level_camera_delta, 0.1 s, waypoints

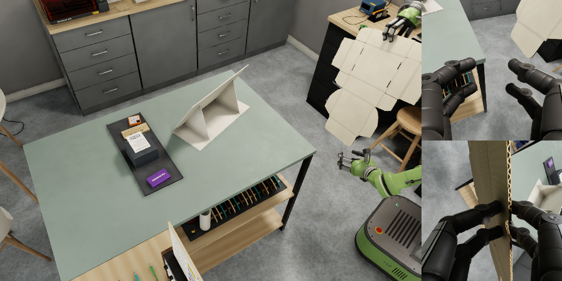R 812 770 1284, -52 75 -41, -82 -57 0, 0, tips 18 6 139, 18 19 143, -18 21 144, -18 8 140. L 589 1056 852, -15 47 87, 99 0 17, 39, tips 18 28 146, 18 -28 146, -18 -28 147, -18 28 146. Base. Camera 2075, 1 75 67, 100 -1 0

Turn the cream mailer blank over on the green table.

R488477485506490507500t500510493i500480492m500474488r500521484 L500500500500501500501t500500500i500500500m500500500r500500500 B500500500
